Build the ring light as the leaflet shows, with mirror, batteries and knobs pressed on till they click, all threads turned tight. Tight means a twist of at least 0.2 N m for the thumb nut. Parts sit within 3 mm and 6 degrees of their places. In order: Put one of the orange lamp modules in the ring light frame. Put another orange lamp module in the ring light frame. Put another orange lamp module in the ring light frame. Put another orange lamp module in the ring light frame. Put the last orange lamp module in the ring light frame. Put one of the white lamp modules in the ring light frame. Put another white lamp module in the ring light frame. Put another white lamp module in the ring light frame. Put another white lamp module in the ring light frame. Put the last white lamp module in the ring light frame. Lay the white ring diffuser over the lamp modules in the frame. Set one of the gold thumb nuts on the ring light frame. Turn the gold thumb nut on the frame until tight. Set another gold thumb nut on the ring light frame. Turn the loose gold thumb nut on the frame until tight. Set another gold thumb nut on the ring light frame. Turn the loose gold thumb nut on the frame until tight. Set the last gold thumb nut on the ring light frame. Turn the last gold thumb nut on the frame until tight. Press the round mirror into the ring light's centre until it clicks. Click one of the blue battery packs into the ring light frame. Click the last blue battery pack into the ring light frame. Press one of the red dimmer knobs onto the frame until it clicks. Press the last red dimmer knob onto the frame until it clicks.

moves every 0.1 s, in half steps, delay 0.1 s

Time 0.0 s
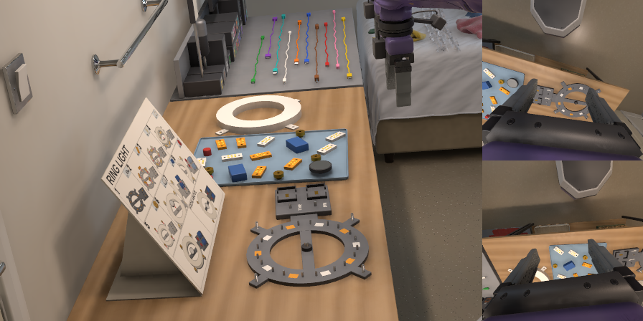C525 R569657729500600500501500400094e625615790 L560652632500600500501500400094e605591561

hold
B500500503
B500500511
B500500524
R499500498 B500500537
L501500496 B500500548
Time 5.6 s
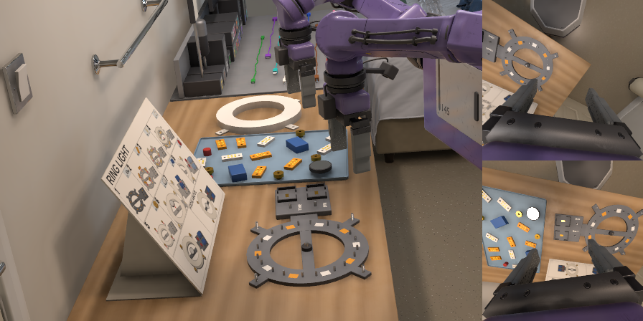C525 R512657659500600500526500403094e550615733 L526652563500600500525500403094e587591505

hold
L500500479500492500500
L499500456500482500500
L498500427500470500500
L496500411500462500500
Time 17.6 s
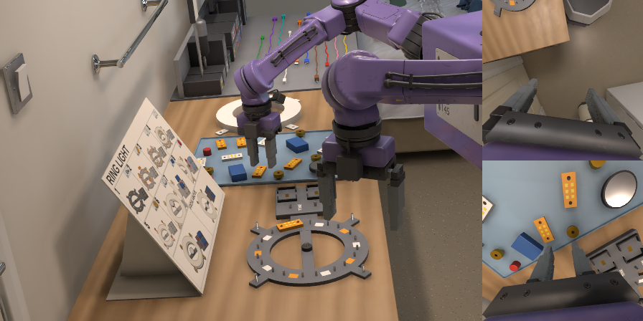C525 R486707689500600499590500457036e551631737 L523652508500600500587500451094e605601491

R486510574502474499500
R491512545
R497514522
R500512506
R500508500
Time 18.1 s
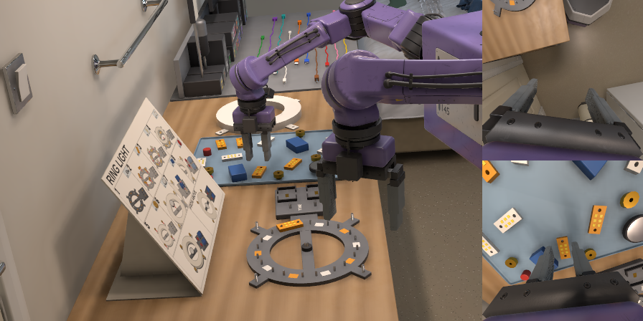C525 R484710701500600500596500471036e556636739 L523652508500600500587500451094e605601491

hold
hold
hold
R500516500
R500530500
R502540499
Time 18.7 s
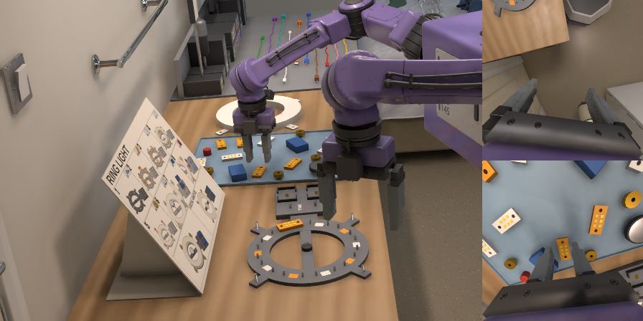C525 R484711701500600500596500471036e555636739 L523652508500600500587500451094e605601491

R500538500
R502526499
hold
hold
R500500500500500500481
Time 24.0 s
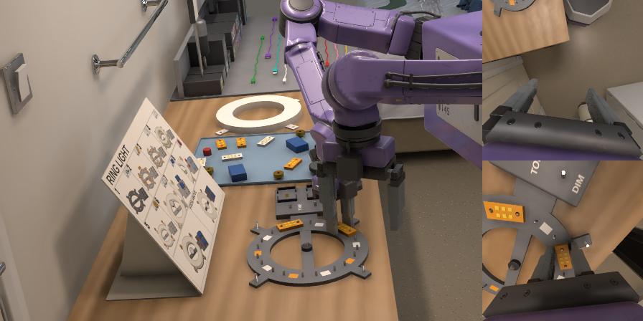C525 R524717617500600500583500556033e516620689 L523652508500600500587500451094e605601491

R500488500
R500468500500502500500
R485452513500510500500
R462448538500522500500e524478555
R438458562500532500500e531490578
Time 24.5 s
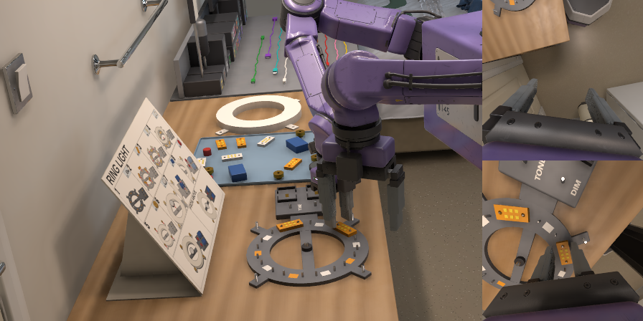C525 R522710619500600500586500551033e518616693 L523652508500600500587500451094e605601491

R418476579500536500500e534504586
R411492588500538500507e536508579
R407498589500540500500e533516571
R411500594502540499500e534518565
R414500599502540499500
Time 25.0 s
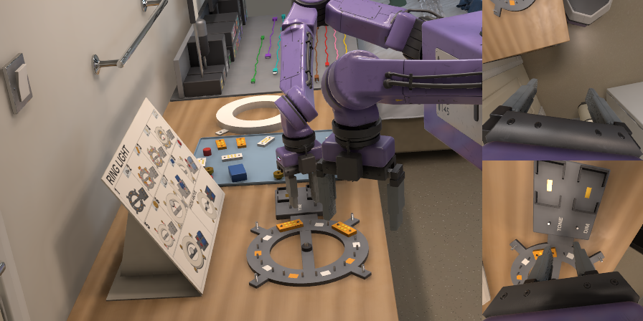C525 R504707637500600500597500525040e526618710 L523652508500600500587500451094e605601491

R427500606502540499500
R440500614501540502500
R461500620501540502500e562528577
R482500626501540502500
R504500629502540499500
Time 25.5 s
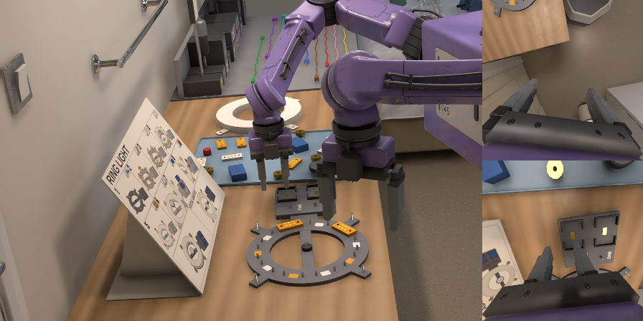C525 R492707658500600499600500499040e534621722 L523652508500600500587500451094e605601491

R524500627502540499500
R538500624502540499500
R547502619502540499500
R548502617502540499500
R547504613502538499500e626614527
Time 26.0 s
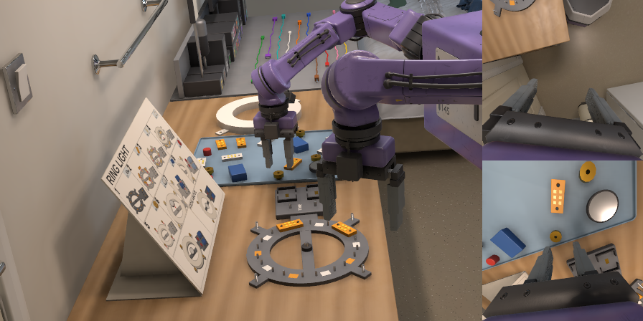C525 R497707685500600499595500469040e557636740 L523652508500600500587500451094e605601491

R541504602502534499500
R535508583502528499500
R524510555502520499500
R512512530
R504512511
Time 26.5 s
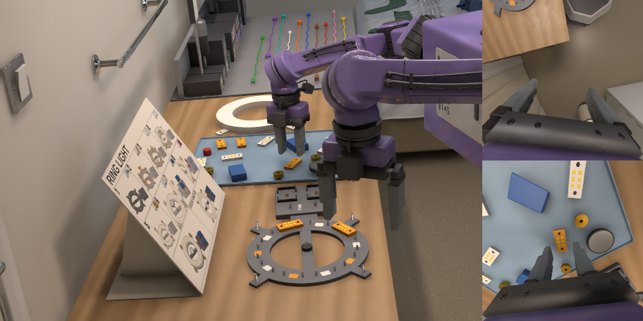C525 R505709703500600499586500449040e579655743 L523652508500600500587500451094e605601491

R501510502
R500506500
hold
hold
R498514501
R498528501
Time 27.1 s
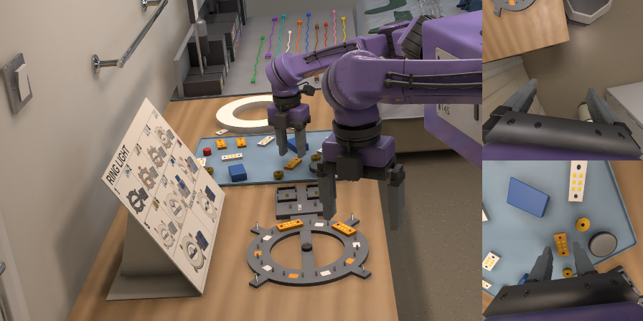C525 R505711704500600500586500449040e580656743 L523652508500600500587500451094e605601491

R498540501
R500538500
R500526500
R500512500
hold
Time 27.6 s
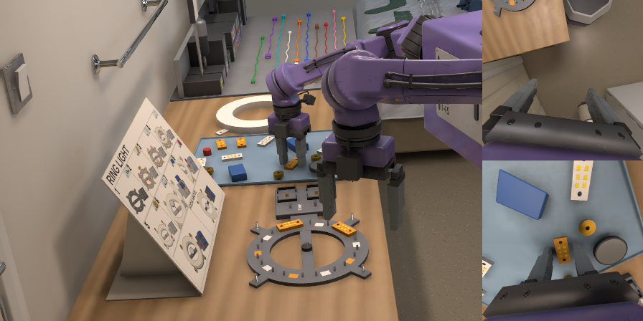C525 R505717704500600500586500449040e579656742 L523652508500600500587500451094e605601491

R500500500500500500477
hold
hold
hold
R500496500
R499478498500498500493
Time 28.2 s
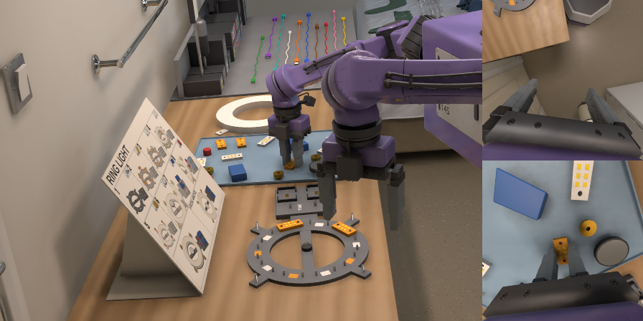C525 R505718704500600500586500449023e579656742 L523652508500600500587500451094e605601491

R498458492500498500504
R492450461500492500500
R482454426500488500500
R474470393500484500500
R469486378500482500500
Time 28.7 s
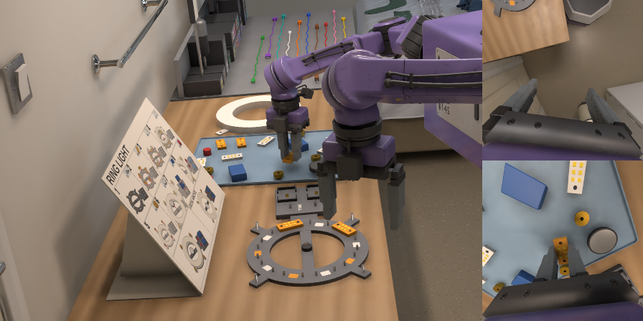C525 R504710699500600500588500452023e575652743 L523651508500600500587500451094e605601491

R468496369500482500500
R466498370500482500500
R468498369498482501500
R468500367498482501500
R468500367496482501500
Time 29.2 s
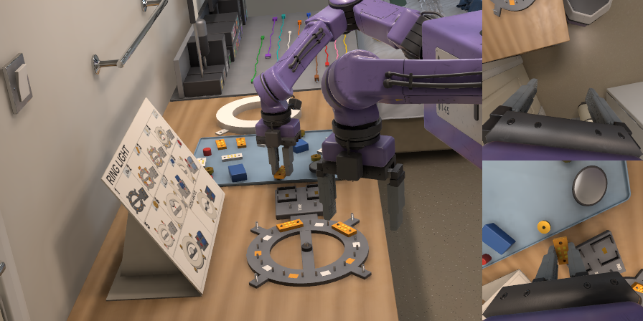C525 R497708672500600501593500464023e547628734 L523652508500600500587500451094e605601491

R467500366498482501500e402456393
R467500366498482501500
R469500365498482501500
R469500365496482501500
R469500365496482501500e442504386
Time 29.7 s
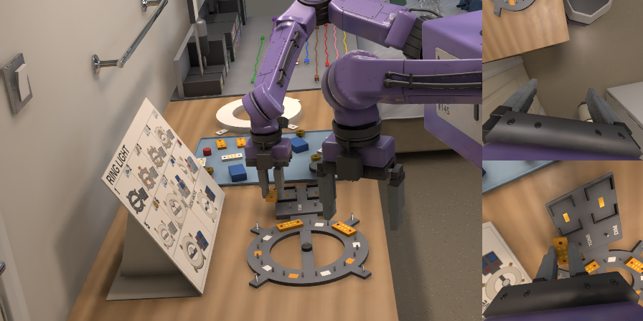C525 R490709644501600501597500476023e526617710 L523652508500600500587500451094e605601491

R467500366498482501500
R468500367498482501500
R467500372498482501500
R470502380498482501500e476526392
R476508399499486503500e484530411
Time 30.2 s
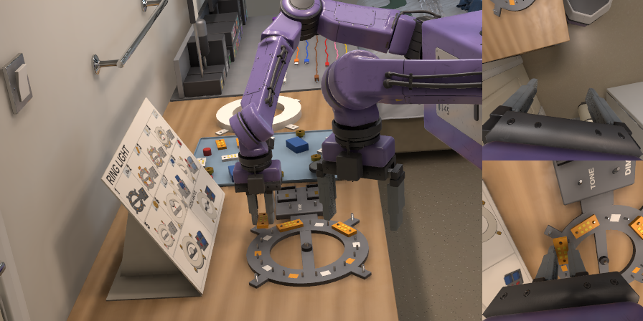C525 R484709616501600501599499489023e516618685 L523652508500600500587500451094e605601491

R482514424499490503500
R488516458499494503500
R492516482
R497512497
R498510501
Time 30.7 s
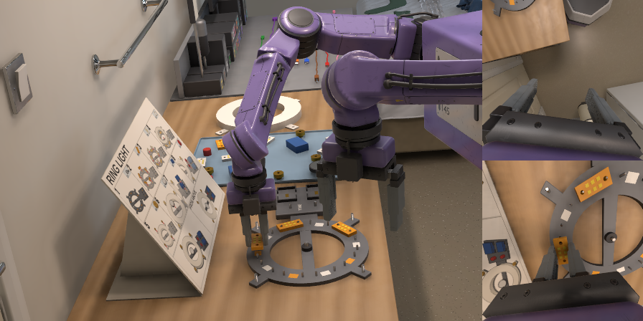C525 R480711601500600501600500497023e513623671 L523652508500600500587500451094e605601491

hold
R500502500
hold
hold
R501502502
R499506503
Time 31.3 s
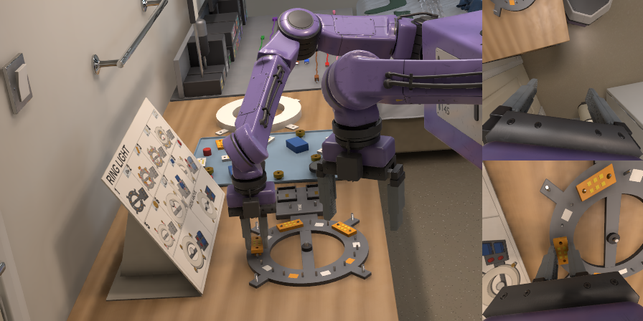C525 R480712601500600500600500497023e513624671 L523652508500600500587500451094e605601491

R499510503
R498512501
R500512500
R500514500
R500514500
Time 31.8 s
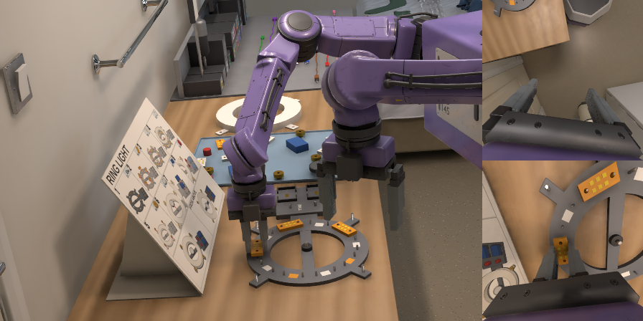C525 R480715601500600500600500497023e513625670 L523652508500600500587500451094e605601491

R500514500
R500510500
hold
hold
R500502500500500500510
hold
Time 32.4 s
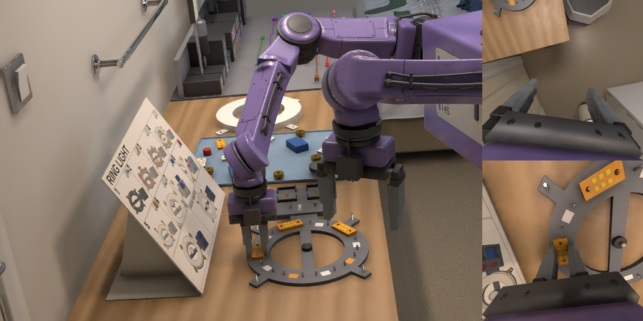C525 R480717601500600500600500497023e513626670 L523652508500600500587500451094e605601491

hold
hold
R501498502
R501478502
R499456511
R496444541e507468548
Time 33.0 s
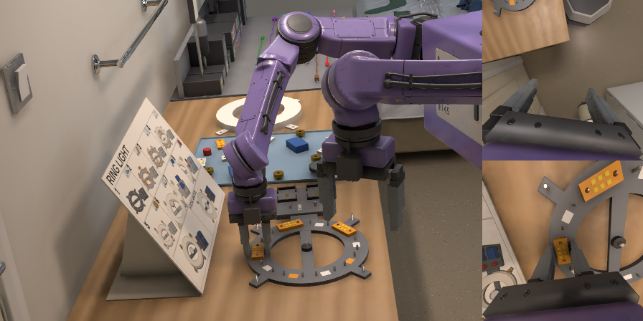C525 R480715601500600500600500497033e513626670 L523652508500600500587500451094e605601491

R497450581500498500507e509474581
R495470615
R492486633499496498500
R492496639
R493500641502496499500e537500614
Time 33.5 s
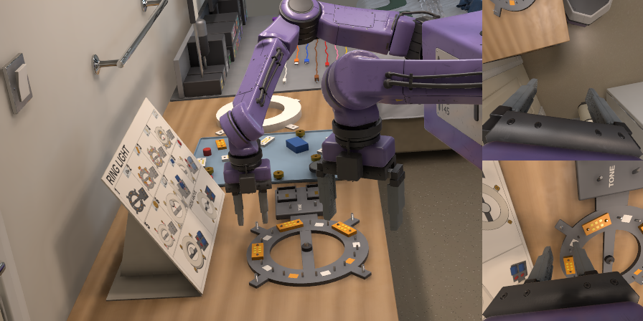C525 R479708621500600500600500498040e515620686 L523652508500600500587500451094e605601491

R495502640502496499500e542510610
R495502640e547516607
R493502641502496499500e553518600
R493500641
R492500639500496500500
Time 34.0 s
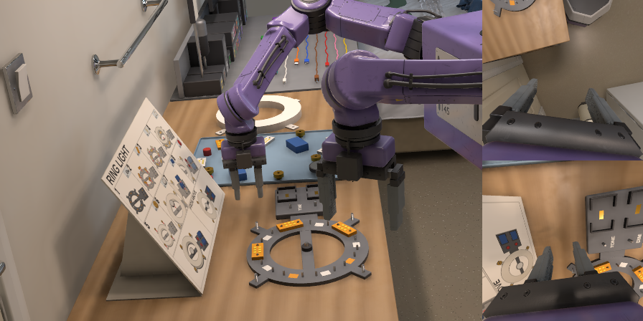C525 R477707651500600500600500501040e524622710 L523652508500600500587500451094e605601491

R493502641
R493502641500496500500
R493502641
R494500638502496499500e560534554
R492500639e560538550
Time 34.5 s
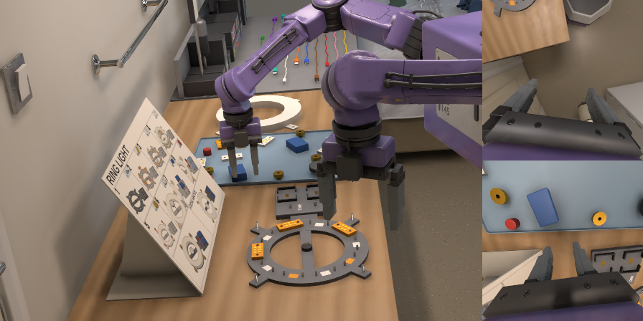C525 R475708681499600499600501504040e538626727 L523652508500600500587500451094e605602491

R492500639
R493500641502498499500
R493500641
R492500639502496499500
R492500639
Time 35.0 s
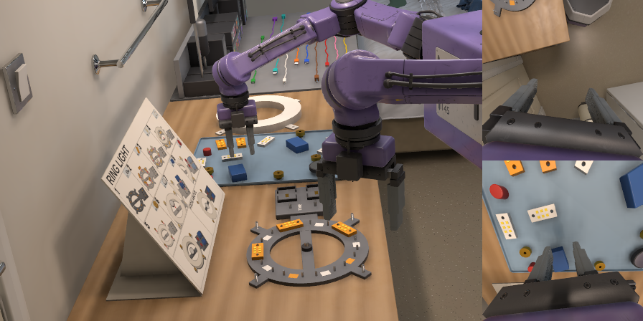C525 R473707710500600499600500505040e550633736 L523652508500600500587500451094e605601491

R494500638502496499500
R494500637
R493502628501496502500
R493504607
R495508582
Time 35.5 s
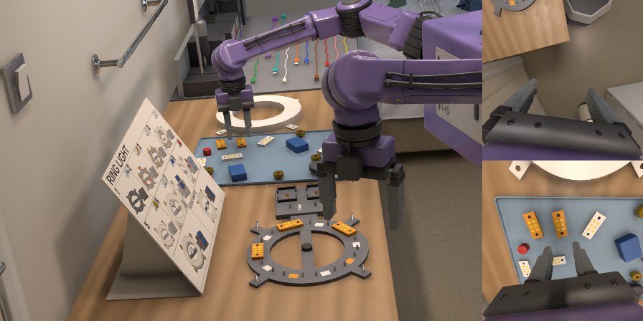C525 R472708739500600499600500508040e554636738 L523652508500600500587500451094e605601491

R496512547
R499514521502500499500
R499512504
hold
hold
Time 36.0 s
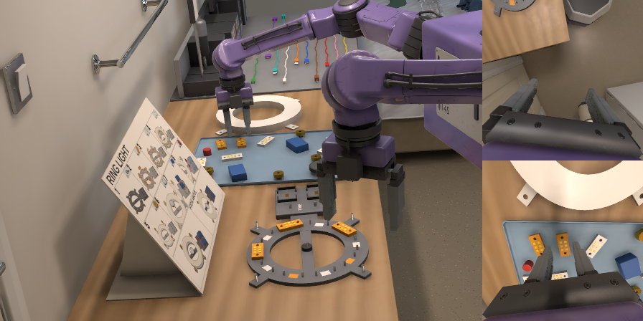C525 R471710748500600500600500509040e552635738 L523652508500600500587500451094e605601491

hold
R502514499
R503528497
R506540498
R503538497
R502528499
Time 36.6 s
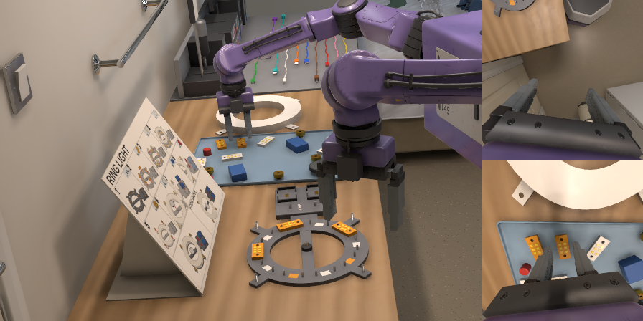C525 R472714747500600500600500509040e552636737 L523652508500600500587500451094e605601491

hold
hold
R500500500500500500477
hold
hold
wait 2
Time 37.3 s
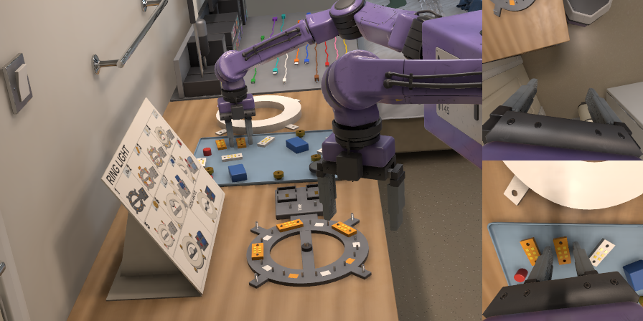C525 R472718747500600500600500509040e551636737 L523652508500600500587500451094e605601491

hold
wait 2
R500496500500500500493
R502476499500498500504
R503454491500496500500
R507446456500488500500
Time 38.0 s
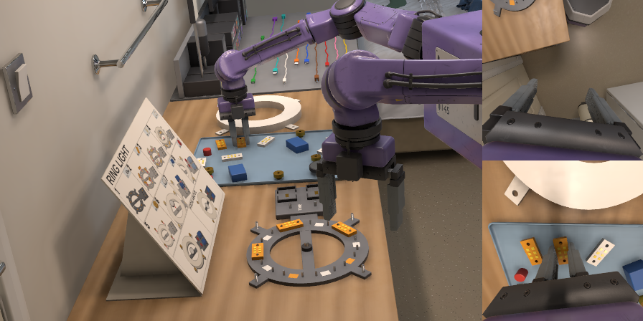C525 R472717747500600500600500509023e551636737 L523652508500600500587500451094e605601491

R511454417500482500500
R517474383500476500500
R518488368500474500500
R520496361500474500500
R520498359499474498500
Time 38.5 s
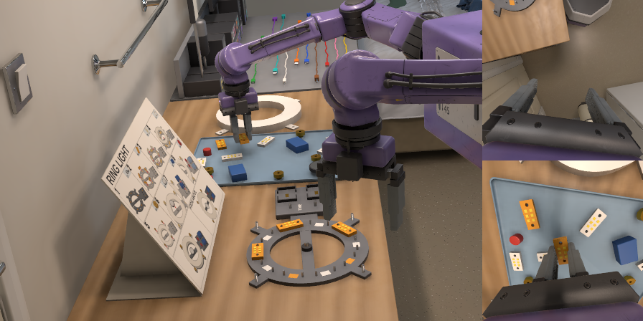C525 R475709730500600501598500522023e557637739 L523652508500600500587500451094e605601491

R520500359497474499500
R520500359497472499500
R520502359497472499500e463484483
R522502359500474500500e454482475
R522502359500474500500e442476464
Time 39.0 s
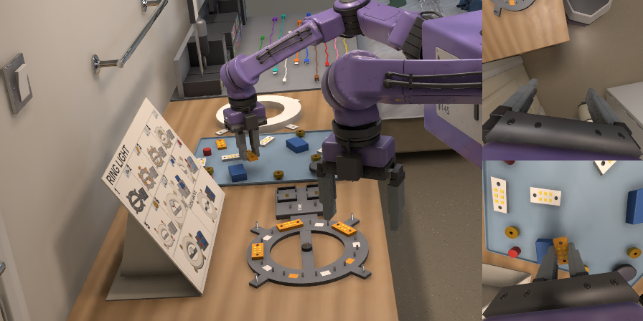C525 R479708700500600500591500541023e552634737 L523652508500600500587500451094e605601491

R520500359498474501500
R520500359497474499500
R520500359497474499500
R520500359499474498500
R520500359500474500500e429476424
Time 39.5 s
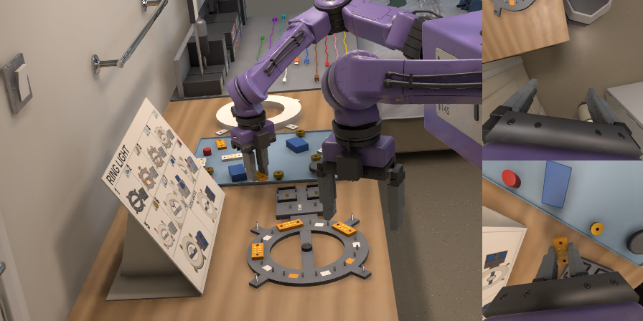C525 R483709670500600501582500557023e538627728 L523652508500600500587500451094e605601491

R520500359498474501500
R520500359498474501500
R520500359498472501500
R520500359498472501500e443490396
R520500359498474501500e450494392
